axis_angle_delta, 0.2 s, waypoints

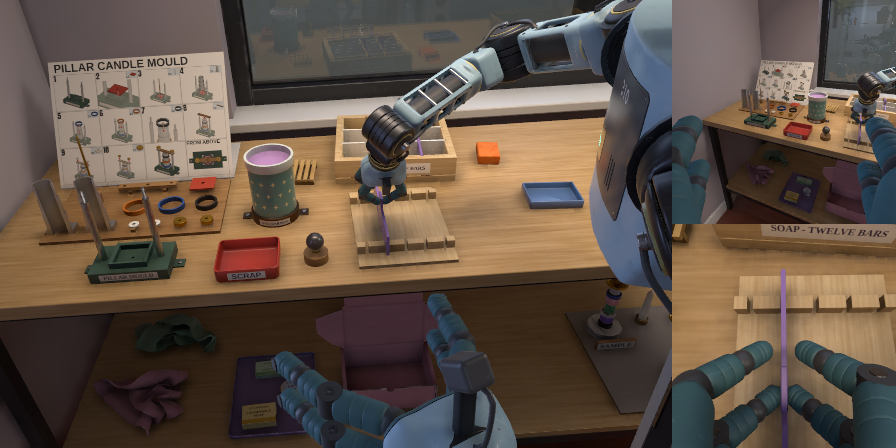R 466 -300 82, 18 -50 -85, -94 -35 0, 15, tips 19 -15 131, 19 16 131, -19 8 129, -19 -8 129. L 315 358 348, 70 -71 -7, -72 -70 -2, 112, tips 19 66 131, 19 -66 131, -19 -66 131, -19 66 131. Base. Camera 236 647 677, 27 -78 -57, -95 -30 -5

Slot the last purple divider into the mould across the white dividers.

right position: 0.1 0.0 3.8; rotation: -0.98 -0.13 -0.12 0.4; gripper: 1.6; thumb: 0.0 0.0 0.0; index: 0.0 0.0 0.0; middle: 0.0 -1.6 -0.8; ring: 0.0 1.6 -0.8
left position: 0.0 0.0 0.0; rotation: 0.27 -0.96 0.02 0.1
base: -0.1 0.0 0.0
